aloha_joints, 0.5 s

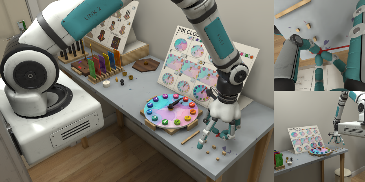R joints 21 53 97 -2 34 54, 551 -194 62, -7 1 -100, 28 -96 -3, 9, tips 0 -13 133, 101 -33 139, 7 10 133, -8 10 133, -97 -31 141. Torso joints 812. Base. Camera -62 -584 721, 48 68 -55, 79 -61 -7
[0.369, 0.921, 1.687, -0.030, 0.601, 0.946, 0.06, 0.000, -0.013, 0.133, 0.101, -0.033, 0.139, 0.007, 0.010, 0.133, -0.008, 0.010, 0.133, -0.097, -0.031, 0.141, 0.812, 0.000, 0.000, 0.000]

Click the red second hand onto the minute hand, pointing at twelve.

[0.130, 0.851, 1.823, -0.001, 0.506, 1.143, 0.00, 0.000, -0.009, 0.130, 0.102, -0.033, 0.138, 0.005, 0.007, 0.130, -0.005, 0.008, 0.131, -0.094, -0.031, 0.142, 0.812, 0.000, 0.000, 0.000]
